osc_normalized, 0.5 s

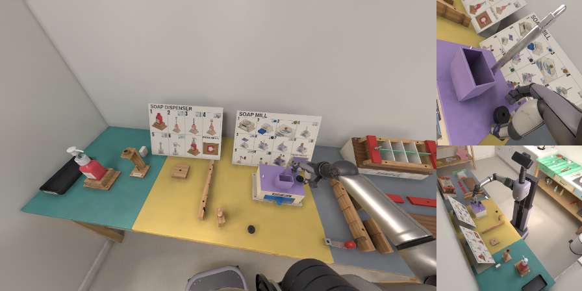R 403 -443 117, -1 0 -100, 100 4 0, 50, tips 13 8 104, 20 70 105, 5 71 105, -8 34 55. Base. Head -12 46. Camera 129 -19 683, 68 -14 -72, -20 -98 0

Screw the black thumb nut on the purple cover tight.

[0.001, -0.004, -0.003, 0.002, 0.004, -0.108, -0.25, 0.000, 0.000, 0.000, 0.000, 0.000, 0.000, 0.000, 0.000, 0.000, 0.000, 0.000, 0.000, 0.000, 0.000, 0.000, 0.000, 0.000]
